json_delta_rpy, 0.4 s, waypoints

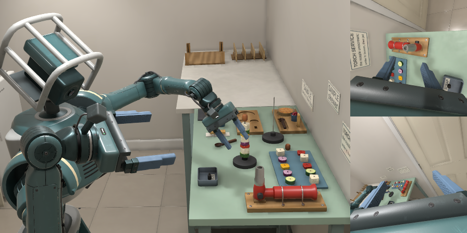R 361 -384 1406, 85 49 -17, 42 -84 -34, 110. L 554 203 1112, 55 -19 -81, -80 18 -58, 60. Base. Camera 455 -1131 1754, -7 92 -38, 100 5 -6

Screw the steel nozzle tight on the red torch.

{"done": true}
